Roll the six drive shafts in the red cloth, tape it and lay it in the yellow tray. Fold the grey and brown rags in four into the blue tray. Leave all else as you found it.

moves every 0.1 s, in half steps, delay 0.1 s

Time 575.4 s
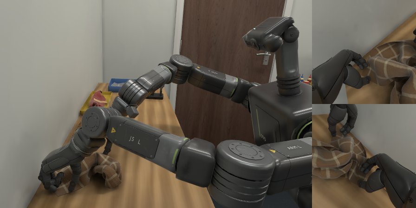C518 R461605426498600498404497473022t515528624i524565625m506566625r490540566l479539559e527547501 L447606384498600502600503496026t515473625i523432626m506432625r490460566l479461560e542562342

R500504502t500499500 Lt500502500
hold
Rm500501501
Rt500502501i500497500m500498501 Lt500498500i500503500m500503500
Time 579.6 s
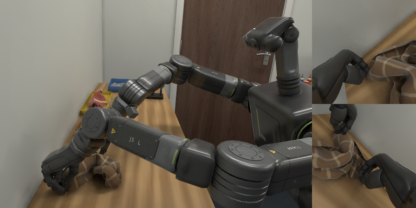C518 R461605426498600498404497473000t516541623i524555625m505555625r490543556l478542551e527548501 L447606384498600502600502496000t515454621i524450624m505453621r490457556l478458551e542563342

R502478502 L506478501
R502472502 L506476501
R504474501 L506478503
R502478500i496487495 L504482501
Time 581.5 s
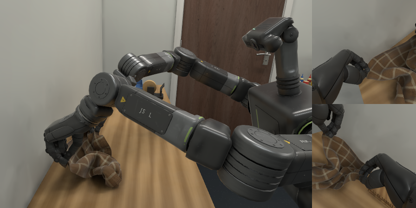C518 R458583428494600493403493477000t516541623i523555625m505554624r490543556l478542551e530539503 L451583383493600506600508496000t515453621i524450624m505454621r490457556l478458551e545553339

R502432511495510507500 L523432496503502507500
R502434509495510507500e513472496 L523434498505504507500
R502434511495510507500e515470497 L523434496505504507500
R502434509495508507500 L521434496504502509500
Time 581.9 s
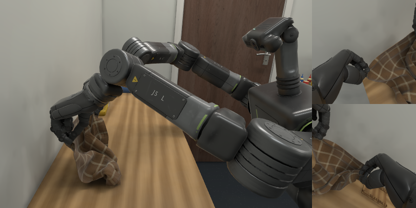C518 R457569430488599490402487484000t516541623i523555625m505554624r490543556l478542551e533533504 L455569382488599510599513494000t515453621i524450624m505454621r490457556l478458551e549549335

R504432509494506509500 L521432498504500509500
R504434509496502509500 L518432499502498509500e513476496
R504432509496498509500 L516432499502496509500e512472500
R505434507496496509500 L516432499502494511500e512474500
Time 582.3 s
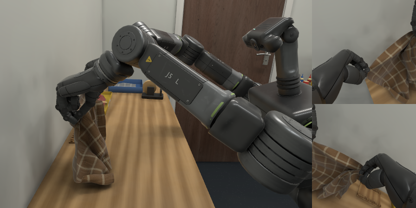C518 R457555431482597487403480489000t515541623i523555625m505554624r490543556l478542551e536528504 L459556382481597513598519495000t515453621i524450624m505454621r490457556l478458551e552545333

R507430507494496511500 L516430499504492511500e512476500
R507438507496496511500 L516436499504492511500
R505440507496498509500 L514442499502494509500
R503456505497498508500 L510456500501496506500
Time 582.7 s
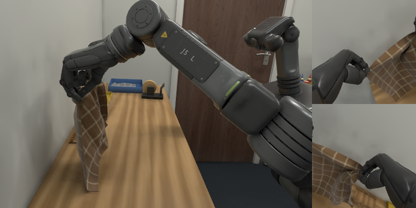C518 R458542432475595483405473487000t516541623i523555625m505554624r490543556l478542551e539523506 L461542381473595514596527500000t515453621i524450624m505454621r490457556l478458551e555539333

R504470503 L506470501501498504500
R502484502 L504484503501498504500
hold
hold
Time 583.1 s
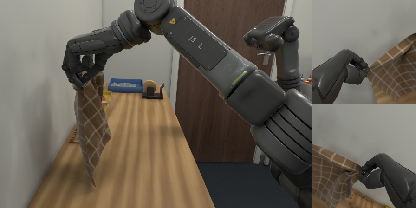C518 R458535432472594482406470487000t516541623i523555625m505554624r490543556l478542551e540522506 L462535381470594514595530502000t515453621i524450624m505454621r490457556l478458551e555537334

hold
hold
hold
hold
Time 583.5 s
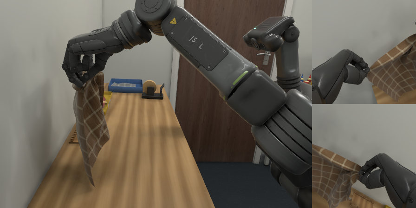C518 R458535432472594482406470487000t516541623i523555625m505554624r490543556l478542551e540522505 L462535381469594514595531503000t515453621i524450624m505454621r490457556l478458551e556537333

hold
hold
hold
hold
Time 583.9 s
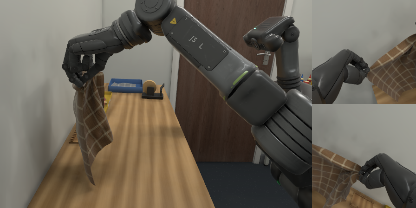C518 R458535432472594482406470487000t516541623i523555625m505554624r490543556l478542551e540522505 L462535381469594514595531503000t515453621i524450624m505454621r490457556l478458551e556537333

hold
hold
hold
hold
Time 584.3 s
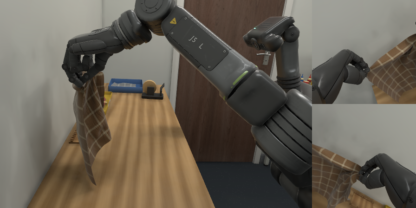C518 R458535432472594482406470487000t516541623i523555625m505554624r490543556l478542551e540522505 L462535381469594514595531503000t515453621i524450624m505454621r490457556l478458551e556537333

hold
hold
hold
hold
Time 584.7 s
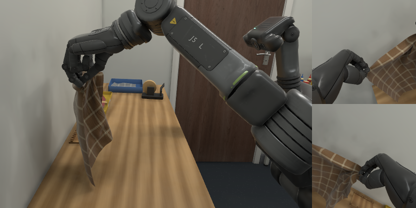C518 R458535432472594482406470487000t516541623i523555625m505554624r490543556l478542551e540522505 L462535381469594514595531503000t515453621i524450624m505454621r490457556l478458551e556537333

hold
hold
hold
hold
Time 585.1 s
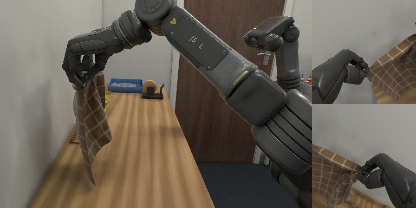C518 R458535432472594482406470487000t516541623i523555625m505554624r490543556l478542551e540522505 L462535381469594514595531503000t515453621i524450624m505454621r490457556l478458551e556537333

hold
hold
hold
hold
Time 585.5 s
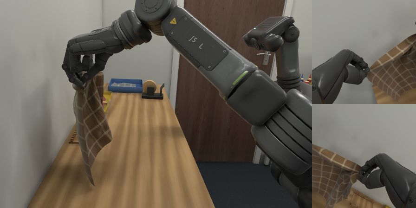C518 R458535432472594482406470487000t516541623i523555625m505554624r490543556l478542551e540522505 L462535381469594514595531503000t515453621i524450624m505454621r490457556l478458551e556537333

hold
hold
hold
hold
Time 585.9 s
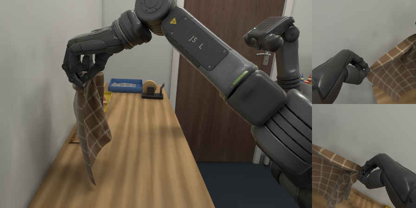C518 R458535432472594482406470487000t516541623i523555625m505554624r490543556l478542551e540522505 L462535381469594514595531503000t515453621i524450624m505454621r490457556l478458551e556537333

hold
hold
hold
hold
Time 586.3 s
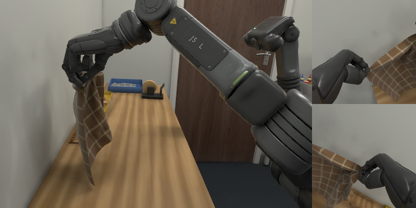C518 R458535432472594482406470487000t516541623i523555625m505554624r490543556l478542551e540522505 L462535381469594514595531503000t515453621i524450624m505454621r490457556l478458551e556537333

hold
R494498499e492518490 L494498499e490512512
R483500495e488520477 L483500495
R466506488 L468506488
R459500482 L460500485500500500500
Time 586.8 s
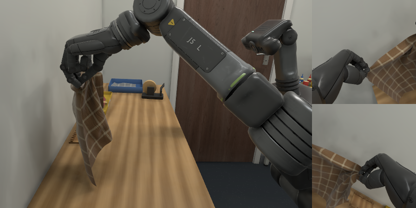C518 R456536432473594482406470487000t516541623i523555625m505554624r490543556l478542551e538524503 L460536380470594514595530503000t515453621i524450624m505454621r490457556l478458551e554539335

R464516483500498500500 L464516485500500498500
R474528489500498498500 L472528489499500496500
R491542496501500494500 L489542496499502494500
R508550499501500492500 L506550501499502492500
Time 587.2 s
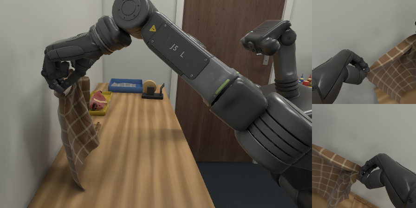C518 R448539428474595482405471486000t516541623i523555625m505554624r490543556l478542551e535528496 L453539377471595514596529503000t515453621i524450624m505454621r490457556l478458551e551540338

R524554504502500490500 L524552502499500492500
R534550504502498490500 L536550505499500492500
R542546506502498490500 L542546504500502490500e516518470
R546546504499498492500 L544546504500502490500e518516471
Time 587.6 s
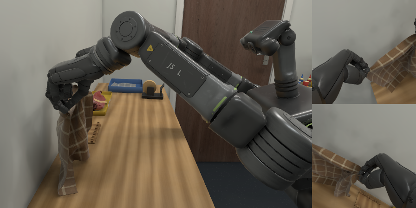C518 R452550428480597483404477485000t516541623i523555625m505554624r490543556l478542551e534530500 L456551377477596514597523502000t515453621i524450624m505454621r490457556l478458551e552545333

R548546505499500492500 L546544506499502492500e517514473
R546544506501500492500 L548544507499502492500
R546540506501498492500 L548540507499502492500
R550546507501498492500 L550544505499500492500
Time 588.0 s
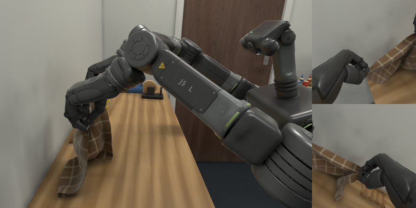C518 R461560429485598483403483484000t516541623i523555625m505554624r490543556l478542551e535531507 L465560378483597514598517500000t515453621i524450624m505454621r490457556l478458551e556548327

R550544507501498492500 L548542507499500492500
R550540507501500492500 L550540505499500492500
R552538505501500492500 L552538505499502494500
R552538505501498494500 L552538507501502494500
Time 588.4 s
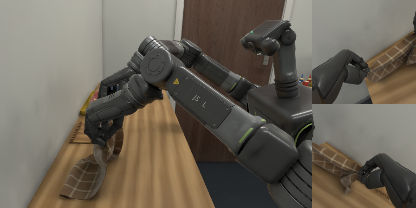C518 R471570430491598484402488483000t516541623i523555625m505554624r490543556l478542551e535533513 L476570379488598514599512500000t515453621i524450624m505454621r490457556l478458551e561552321

R552538505501498494500e507500520 L552538507501502494500
R552538507501500494500 L552538507499500494500
R552538505501500494500 L552540505499500494500
R552540507501498494500 L552540505499502494500
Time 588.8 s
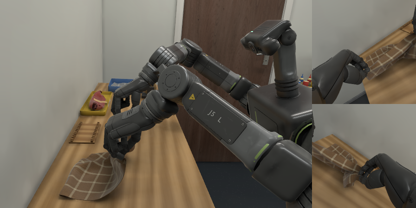C518 R482578431495599485402492482000t516541623i523555625m505554624r490543556l478542551e537533518 L486578380492599514600508499000t515453621i524450624m505454621r490457556l478458551e566556316

R552538507501498494500 L552538505499502492500e524508482
R554538506501500492500 L555536508
R556532506503500492500 L555530508499500494500
R558532507505498495500 L555532508497502493500
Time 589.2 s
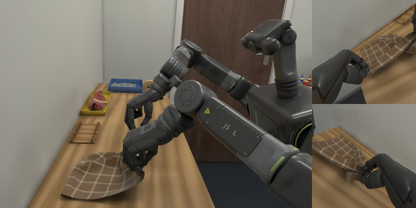C518 R493587432499599486402496482000t516541623i523555625m505554624r490543556l478542551e537534521 L497587381496599514600504499000t515453621i524450624m505454621r490457556l478458551e571558312

R558530507503498494500 L555530508497502493500
R556532506503500492500 L557530508497500493500
R558532507503500492500 L558530507498500491500
R558530507505498495500e500498498 L558530507496502491500
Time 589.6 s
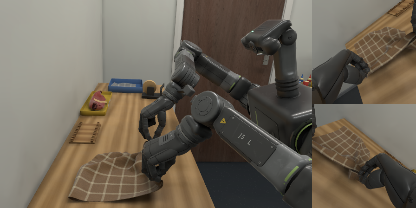C518 R504594433503599488402501481000t516541623i523555625m505554624r490543556l478542551e537535522 L509594382501599513600499498000t515453621i524450624m505454621r490457556l478458551e575561310

R558526507503498494500e503494496 L558528507497502493500e518502491
R560524507503500494500 L560526507497500495500
R560522507503500494500 L560520507497500495500
R556520506505500495500 L556518506497500493500
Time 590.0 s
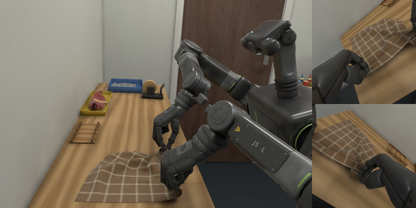C518 R517600434507599491402505481000t516541623i523555625m505554624r490543556l478542551e538534522 L521600383505599511600495498000t515453621i524450624m505454621r490457556l478458551e579562307

R542514504 L542514506
R526508503 L528508505498500498500
R514504503500498498500 L514502503
hold
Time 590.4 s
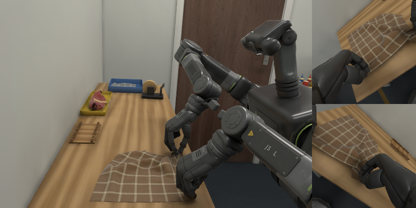C518 R525604435509599493402508481000t516541623i523555625m505554624r490543556l478542551e537533520 L530604384508599509600492498000t515453621i524450624m505454621r490457556l478458551e581563306

L502498502500502498500
hold
hold
Rt503524489 Lt503483492i496511496
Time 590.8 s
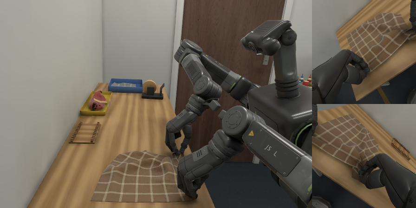C518 R526604435510599493402509480000t516541623i523555625m505554624r490543556l478542551e537534520 L530604384509599509600491497000t515453621i524450624m505454621r490457556l478458551e581563306

Rt502515494i499494497m501495497r500500502l501499501 Lt502493496i498504498m501497500r500501502l501501501
Rt500495500i501508500m502509500r500499504l501499503 Lt500512503i500490501m501483504r500502506l501502505
Rt499481501i501514500m502518501r500499506l501497506 Lt500525504i501479501m501477504r500501506
Rt499478501i501518500m501519501r500499504l501498506 Lt499527504i500481501r500501508
Rm500513501 Lt499518501i499486500m500486501r500501505l500500502
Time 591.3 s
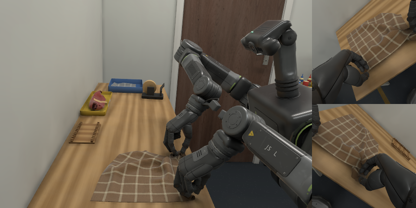C518 R526604435510599494402509480018t515531624i524564625m506566625r490541561l479540556e537534520 L531604384509599509600491497017t516468624i525436626m506436625r490459561l479460556e581563306

Rt500493500i500506500m500504500r500500502l500500502 Lt500507500l500500502
Rr500500502l500500502 Lt500502500m500496500
Rr500500502 Li500499500r500500501l500500502
Rr500500502
hold
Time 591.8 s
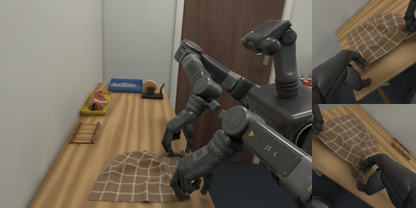C518 R526604435510599494402509480038t515520624i524573625m507574625r490541564l479539560e537534520 L531604384509599509600491497038t515480624i523427625m506427625r490460566l478460558e581563306

Rr500499501 Ll501501501
Rr500499501
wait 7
R502486502500500502500 L502486500500500502500
R502474502499500504500 L500474500499500504500
R501460506499502506500 L494462499499498506500
